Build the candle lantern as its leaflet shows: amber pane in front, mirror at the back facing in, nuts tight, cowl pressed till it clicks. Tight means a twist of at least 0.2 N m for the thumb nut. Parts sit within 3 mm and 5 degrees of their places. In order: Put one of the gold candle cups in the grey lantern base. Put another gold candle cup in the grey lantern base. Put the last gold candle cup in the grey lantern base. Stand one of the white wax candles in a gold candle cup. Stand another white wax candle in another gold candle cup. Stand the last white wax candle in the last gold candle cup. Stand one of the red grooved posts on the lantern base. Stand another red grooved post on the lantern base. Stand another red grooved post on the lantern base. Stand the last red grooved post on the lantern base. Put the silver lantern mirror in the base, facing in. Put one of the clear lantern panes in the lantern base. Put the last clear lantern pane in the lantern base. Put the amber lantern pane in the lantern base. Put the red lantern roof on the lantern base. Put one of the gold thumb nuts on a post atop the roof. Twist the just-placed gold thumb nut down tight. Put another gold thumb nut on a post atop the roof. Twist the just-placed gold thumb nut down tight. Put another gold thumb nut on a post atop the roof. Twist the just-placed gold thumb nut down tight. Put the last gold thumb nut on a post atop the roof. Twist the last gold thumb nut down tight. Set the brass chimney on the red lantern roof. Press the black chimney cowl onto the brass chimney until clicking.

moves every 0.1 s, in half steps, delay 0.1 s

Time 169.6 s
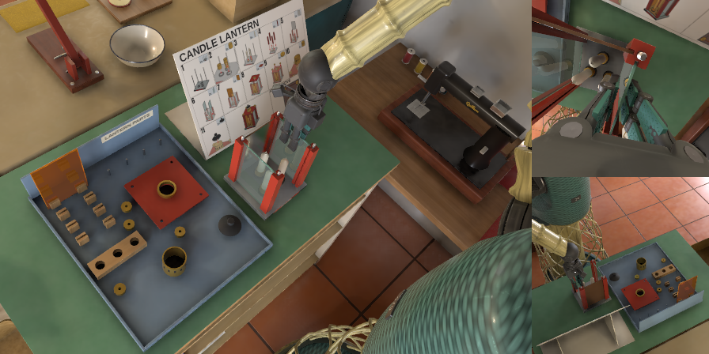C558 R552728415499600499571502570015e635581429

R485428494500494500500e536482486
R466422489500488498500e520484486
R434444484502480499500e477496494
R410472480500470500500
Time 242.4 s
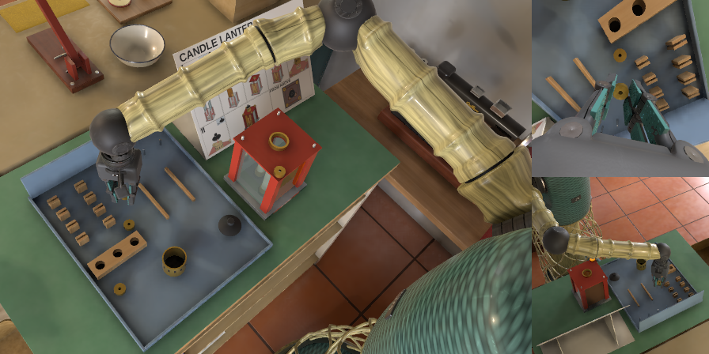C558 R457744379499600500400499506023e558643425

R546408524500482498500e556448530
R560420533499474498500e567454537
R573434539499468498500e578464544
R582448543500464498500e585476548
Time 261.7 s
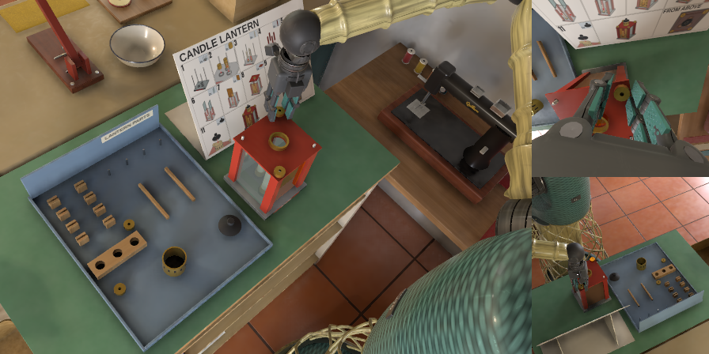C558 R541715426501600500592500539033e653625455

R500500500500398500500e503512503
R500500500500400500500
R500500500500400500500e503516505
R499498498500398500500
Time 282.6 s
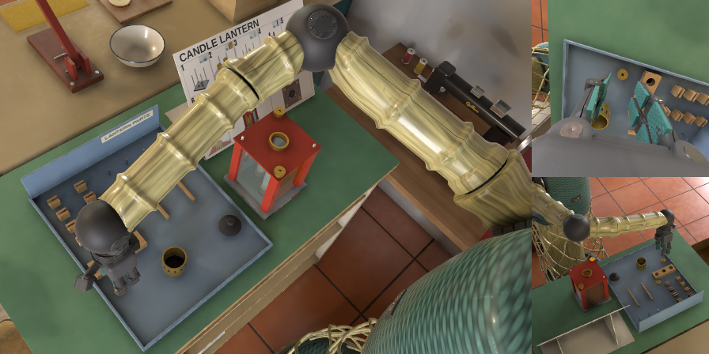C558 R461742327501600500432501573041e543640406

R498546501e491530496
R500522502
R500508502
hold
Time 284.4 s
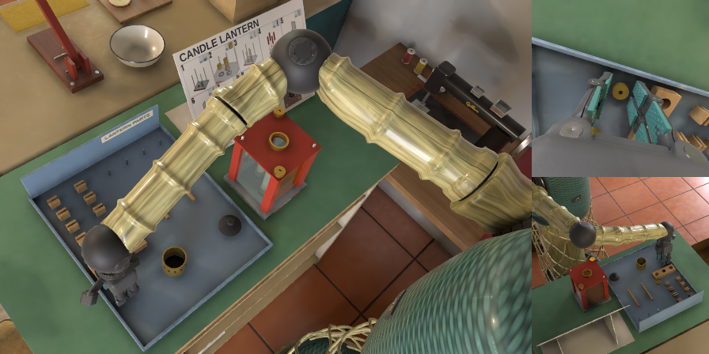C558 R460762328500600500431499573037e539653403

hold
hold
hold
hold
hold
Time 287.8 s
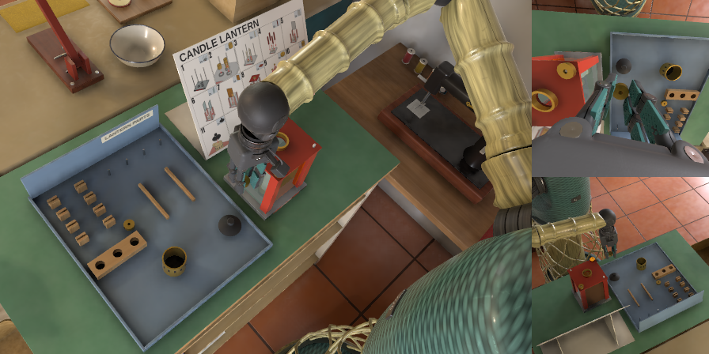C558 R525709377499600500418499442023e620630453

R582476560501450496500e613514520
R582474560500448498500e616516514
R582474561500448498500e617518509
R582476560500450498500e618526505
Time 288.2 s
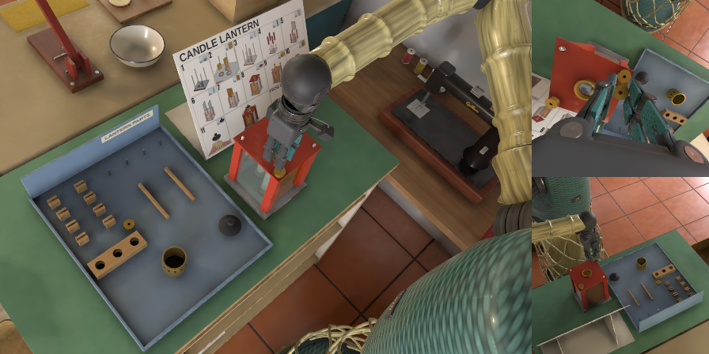C558 R541704389500600500442500418023e639633457

R582482560500450498500e616532498
R577490556500452498500e609534494
R554516540500466498500
R530542522500480498500
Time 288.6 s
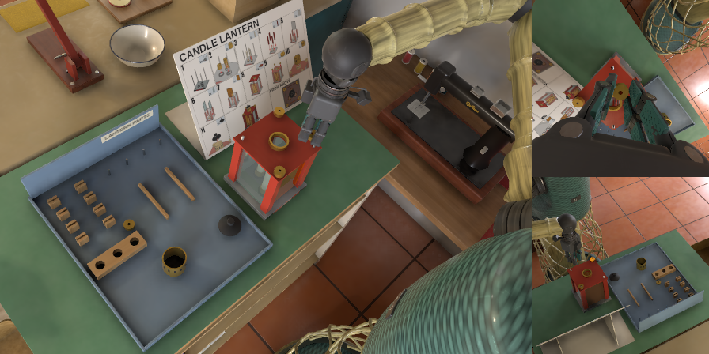C558 R558700402500600500476500403023e665640457

R510540509
R502520500500498498500
R500506498
hold
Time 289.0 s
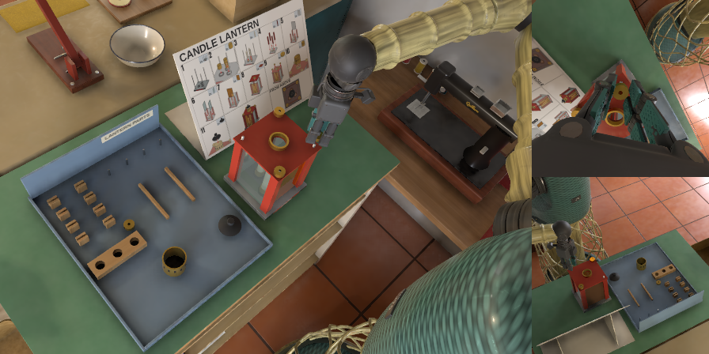C558 R562707405501600500485500401023e670644457

R498500500
hold
hold
hold
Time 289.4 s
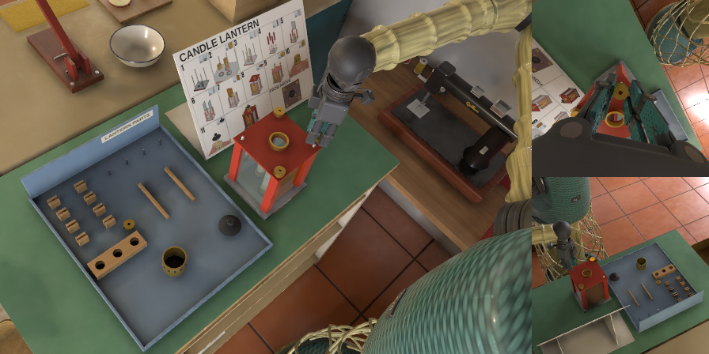C558 R562708405501600500485500401023e670644457

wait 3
R500502498
R500506498
R500510498
R499510498
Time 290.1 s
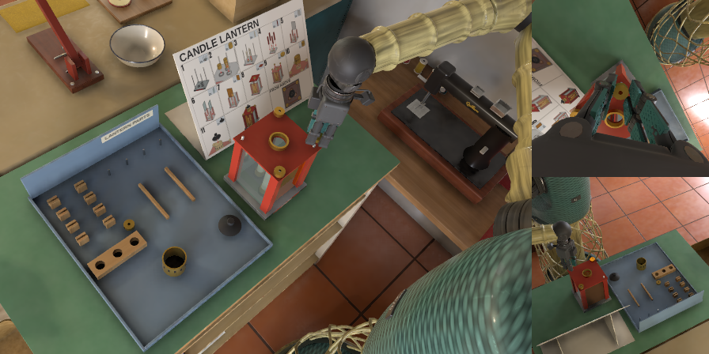C558 R562708405501600500485500401023e670644457

R499510498
R500510498
R500510498
R500510498
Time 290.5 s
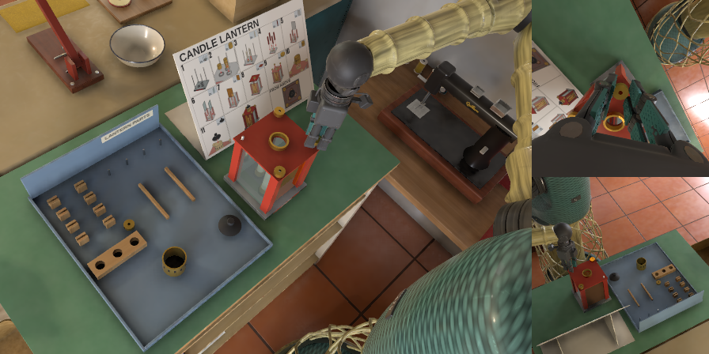C558 R562711405501600500485500401023e670645457

R500510500
R500510500
R500508498
hold
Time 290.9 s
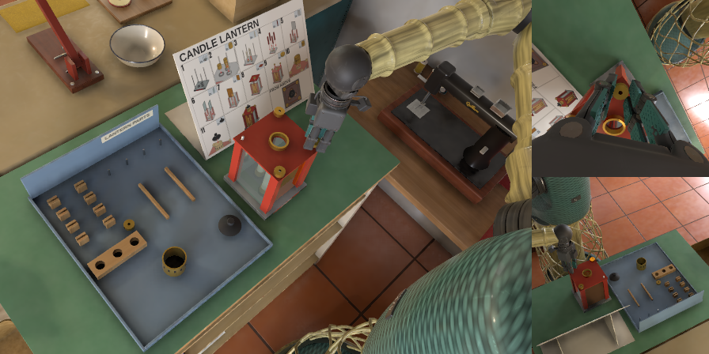C558 R562713405501600500485500401023e670645457

hold
R498500500500506502504
R498500500500542502500e502502499
R500498498500582500500
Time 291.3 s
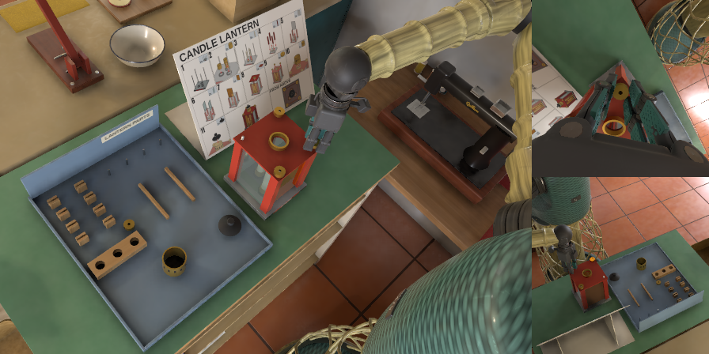C558 R562714405500600500479500402023e670646457

R500498498500600500500e498500500
R499498498500600500500
R499498498500600500500
R499498498500602500500e498500500
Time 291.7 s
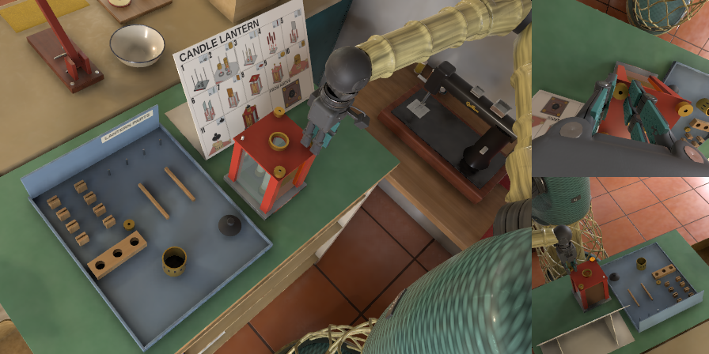C558 R562714405500600500424500435023e670645457

R499498498500602500500
R499498496500600500500
R497498495500600500500e498494500
R497498495500602500500
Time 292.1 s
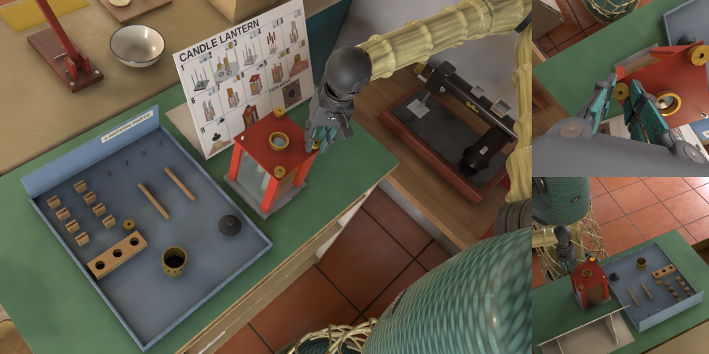C558 R563714405500600500400500507023e670644457

R497498495500602500500e500502502
R497498497500600502500
R495498497500600502500
R495498497500602502500
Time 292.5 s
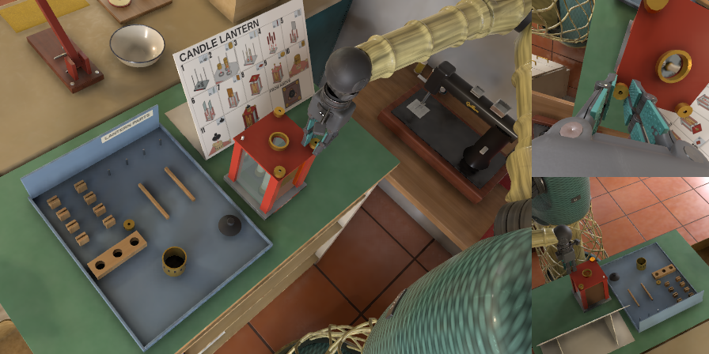C558 R563714405501600500441500581023e670643457

R495500497500602500500e498496500
R495500497500600500500
R494500499500600502500e500500500
R494500499500602502500
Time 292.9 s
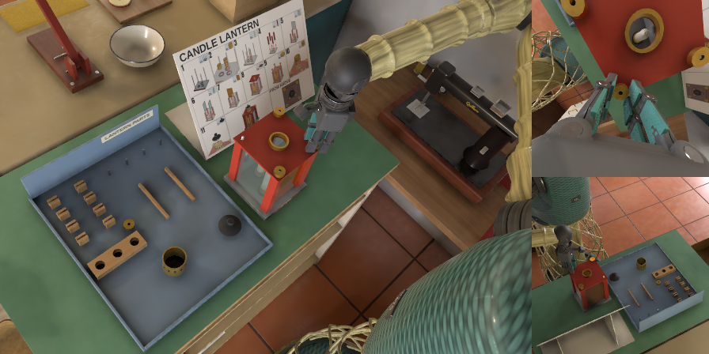C558 R563714405501600500505500600023e669642457

R496500499500602502500e500496498
R497500497500600500500e500500500
R497500497500602500500
R497500497500602500500e500496500
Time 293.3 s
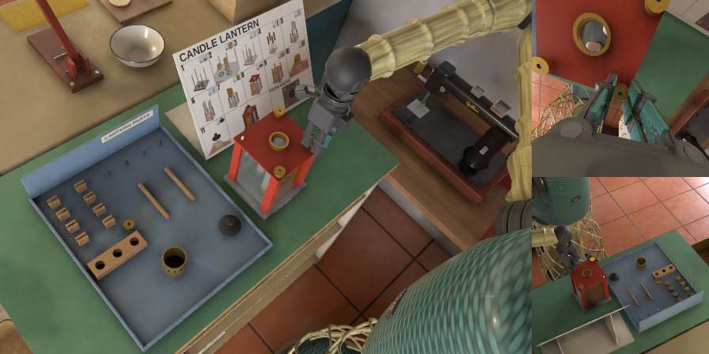C558 R563714405501600500574500567022e669642457

R497500497502600500500
R497500497501600502500e500500500
R497500497500598502511
R496500499498540501500
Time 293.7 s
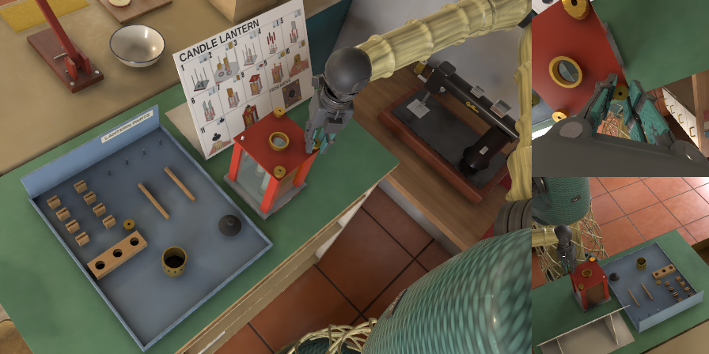C558 R563714405501600500600499496022e669641456

R496500499500458500500
R500500498500410500500e500506500
R500500498500398500500
R500500500500400500500e502506500
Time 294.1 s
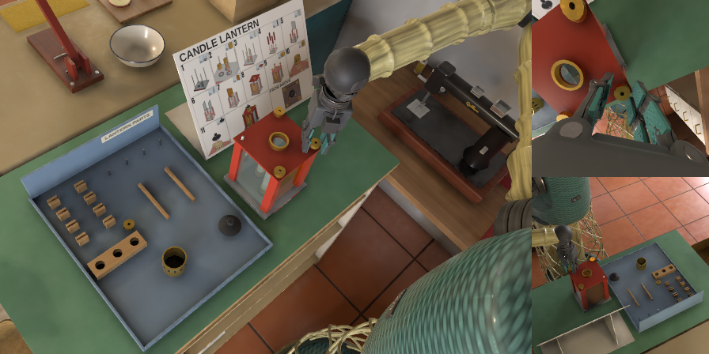C558 R562715404500600500598500520033e669641456

R500498500500400500500
R500498498500400500500e502506500
R499498498500400500500
R499500498500398500500e500506502
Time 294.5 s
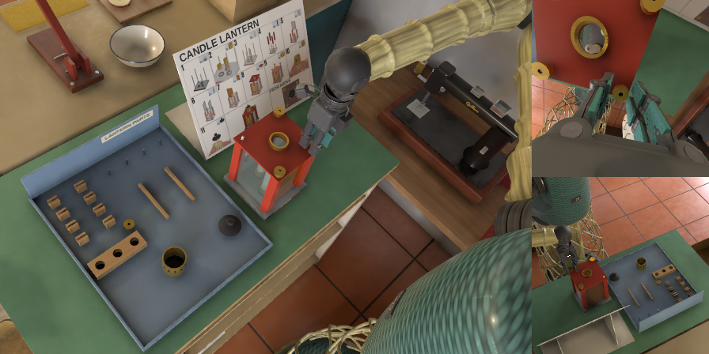C558 R562714405500600500564500577033e670642456

R500500500500398500500
R500500500500400500500e500506500
R500500498500400500500
R500500498500400500500e500508502
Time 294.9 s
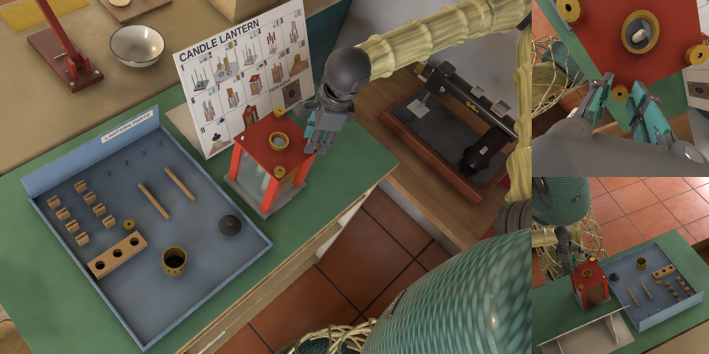C558 R562714405500600500482501598033e670643457

R498498500500398500500
R498500500500398500500
R500500498500400500500e500506500
R500500498500400500500
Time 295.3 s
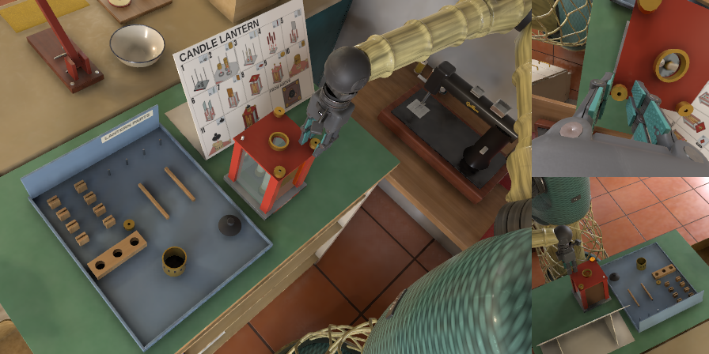C558 R562714405501600500424501564033e669643457

R500500498500400500500
R498498500500400500500e500506502
R498500500500398500500
R500500500500398500500
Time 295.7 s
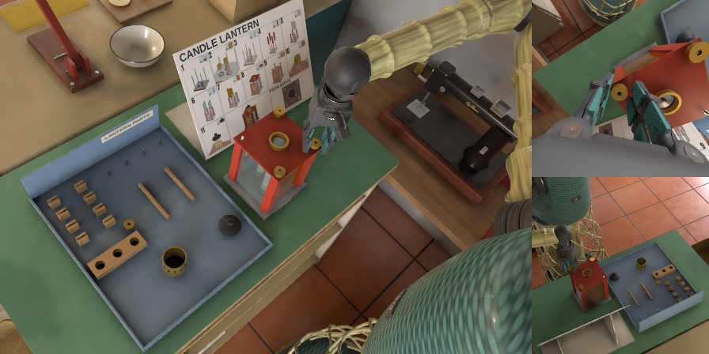C558 R562714404501600500400501493033e669645457

R500500498500400500500e502504500
R500500498500400500500
R500500498500400500500e502506500
R498498500500400502500
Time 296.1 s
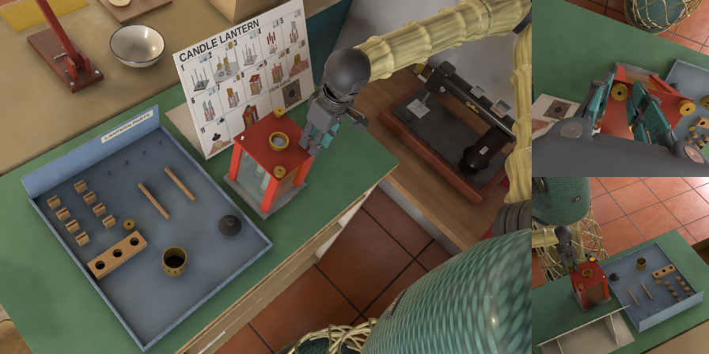C558 R562714405501600500442500419033e670646457

R498500500500418500500
R500498498500460500500
R499498498500490500500
hold
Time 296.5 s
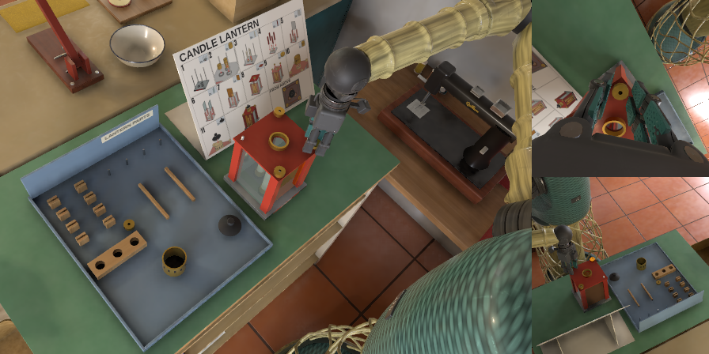C558 R562714405500600500485500401033e670645457

R500500500
R500500500500520500485e501508502
R500500498500560500500
R500502498500590500500
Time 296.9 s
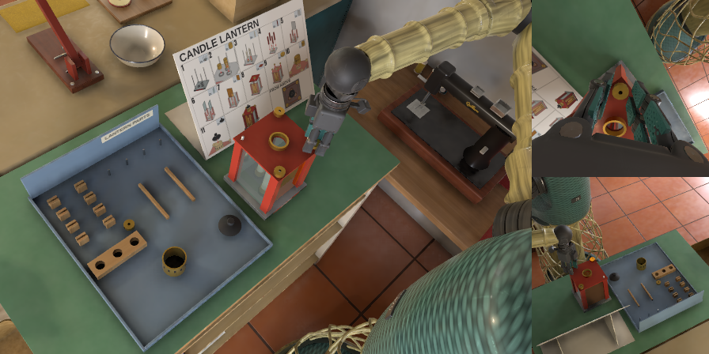C558 R562714405500600500479500402032e670646457

R499500498500600500500e500496498
R497500497500602500500
R497500497500600500496e498502501
R497500497500602500500
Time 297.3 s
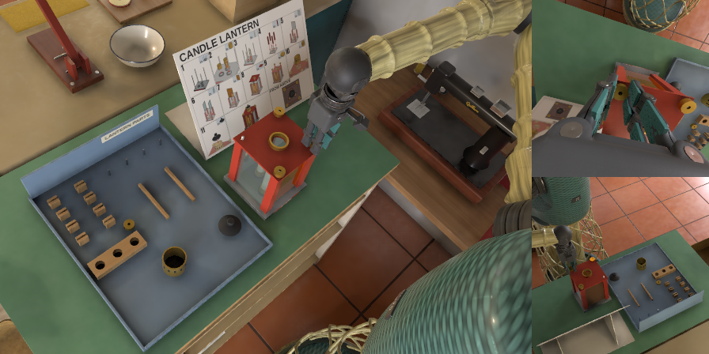C558 R563714405501600500414500449021e670645457

R497500497500602500500
R497500497500600500500e498498500
R497500497500600500500
R497500497500602500500
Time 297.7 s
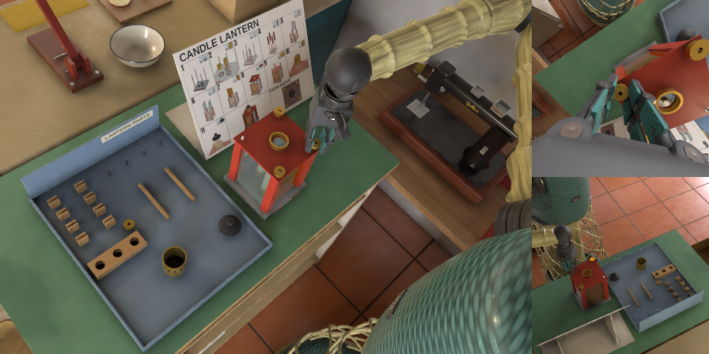C558 R563714405501600500401501514021e670645457

R497500497500602500500e498496500
R497500497500602500500
R497500497500602500500e498498500
R497500497500602500500
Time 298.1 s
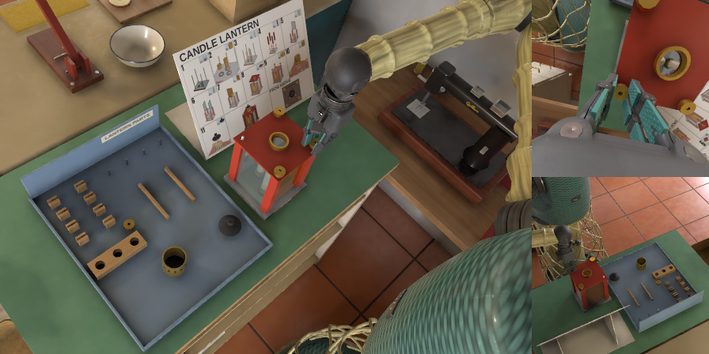C558 R563714405501600500440501580021e670643457

R497500497500602500500e500498500
R497500497500600500500
R497500497500600500500
R497500497502602500500e500500502
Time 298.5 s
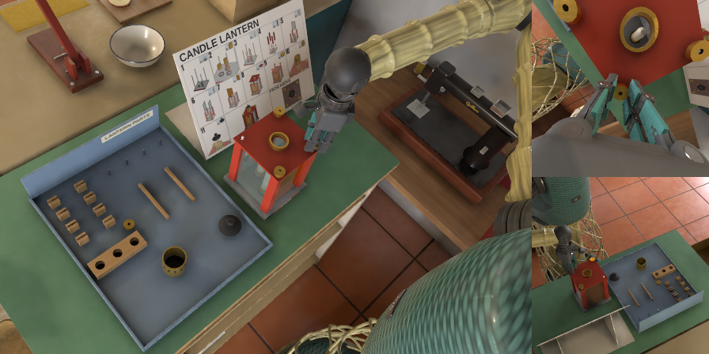C558 R563714405501600500513500599021e669643457

R497500497502602500500
R496500499500602502500
R496500499500602502500e502496499
R497500497500602502500
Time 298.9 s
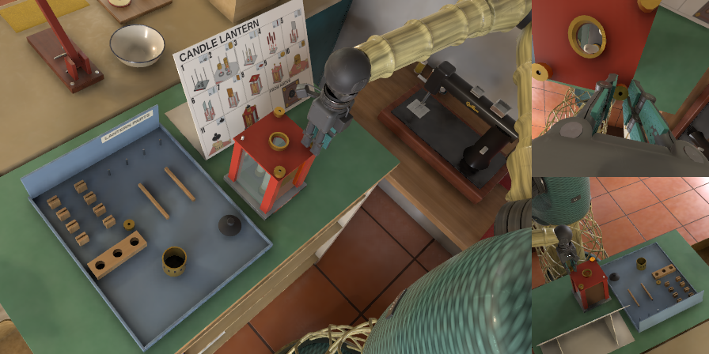C558 R563714405501600500585499553021e669641456

R497500497500600502500e500496498
R497500497500600500500
R497500497500582500512e500498500
R497500497500508502500
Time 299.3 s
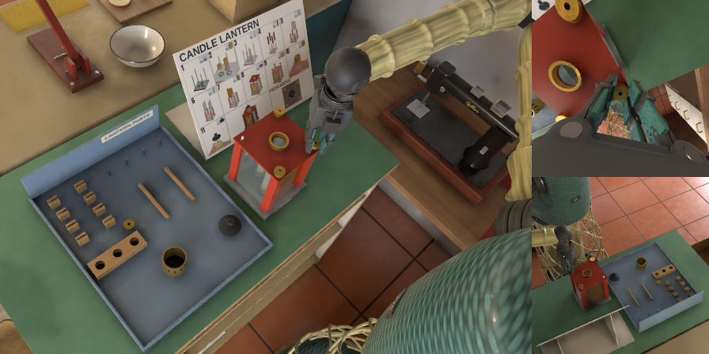C558 R563715405501600500599499489021e669640456

R498500500500434502500
R500500500500404500500e500508502
R500500498500398500500
R500500500500398500500
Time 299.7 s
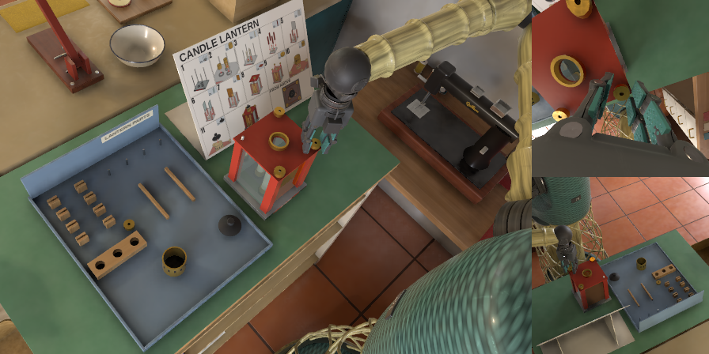C558 R562715404500600500598500518033e669641456

R500498500500400500500e500506500
R499498498500400500500
R499500498500400500500e498506501
R500500500500400500500
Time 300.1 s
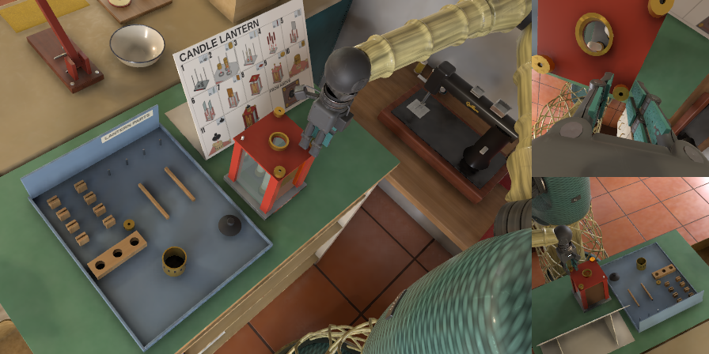C558 R562714404500600500549500587033e669642457

R500500500500400500500
R500498498500398500500e500508502
R499500498500398500500
R498500500500400500500
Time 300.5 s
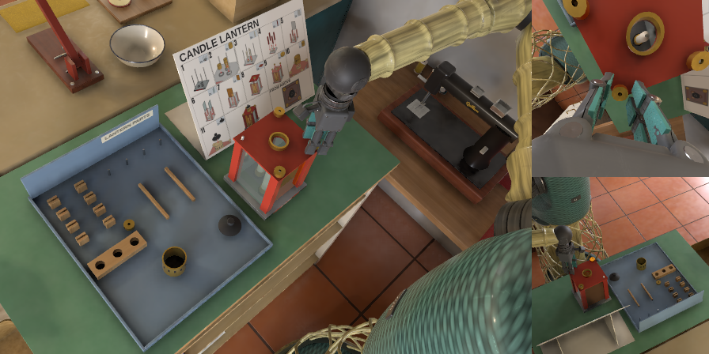C558 R562714404501600499474501596033e669643457

R500500500500400500500e502504500
R500500498500400500500
R500500498500400500500e500504500
R499498498500398500500
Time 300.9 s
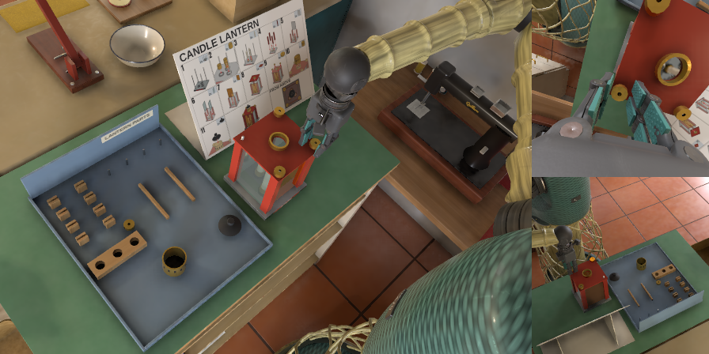C558 R562715405501600500419501559033e669644457

R500500498500398500500e501510502
R500500500500400502500
R500500500500400502500
R500500500500398500500e498504500
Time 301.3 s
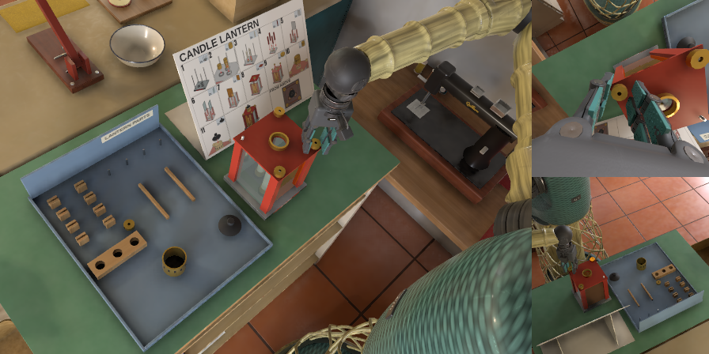C558 R562715405500600499403500476033e670645457

R499500498500398500500
R499500498500398500500
R500498498502400500500e498502500
R500498498500402500500
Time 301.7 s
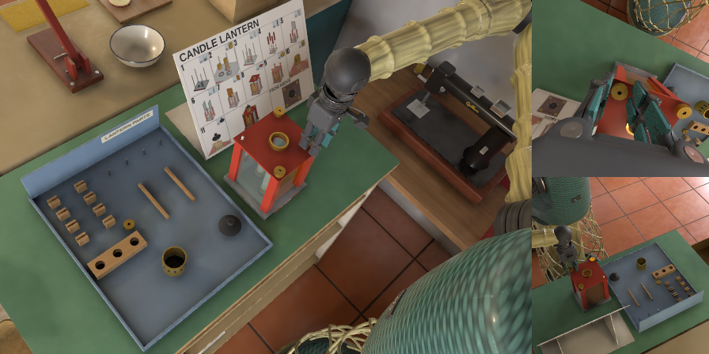C558 R562715405500600499440500420033e670645457

R498500500500434500500
R498500500500476500500
R500500498500496500500
hold
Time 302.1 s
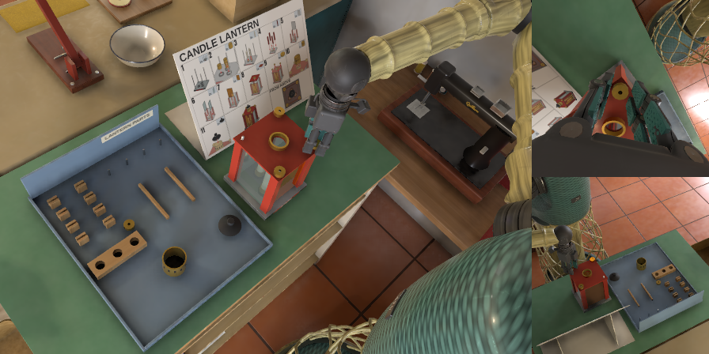C558 R562715404500600500485500401033e669645457

R500498500500504500485
R498500500500536500500e500508502
R498500500500576500500
R499500498500596500500
